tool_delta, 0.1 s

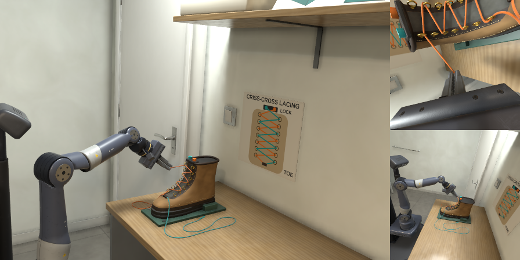R -83 485 1486, 70 62 37, -47 78 -42, 3. Base. Camera 642, 1 21 98, 100 -6 0

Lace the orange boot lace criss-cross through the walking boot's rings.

R482506504499498501497 B500500500
